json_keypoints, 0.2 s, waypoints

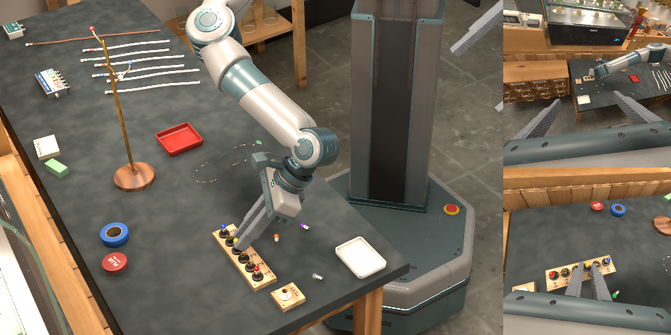R 722 -198 843, 22 -55 -81, -93 -38 0, 18. L 624 215 1207, 28 -68 -68, -77 -58 26, 128. Camera 1711 186 1898, -73 -26 -64, -27 96 -8
{"right": {"points": [695.1, -132.3, 940.1, 739.2, -190.9, 843.3, 704.3, -205.3, 843.4]}, "left": {"points": [590.4, 296.6, 1288.2, 567.2, 172.4, 1225.8, 681.2, 258.6, 1187.3]}}

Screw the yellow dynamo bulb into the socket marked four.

{"right": {"points": [695.4, -144.3, 948.0, 739.4, -191.8, 845.3, 705.5, -208.5, 845.4]}, "left": {"points": [590.6, 296.3, 1288.1, 567.5, 172.2, 1225.5, 681.6, 258.4, 1187.2]}}
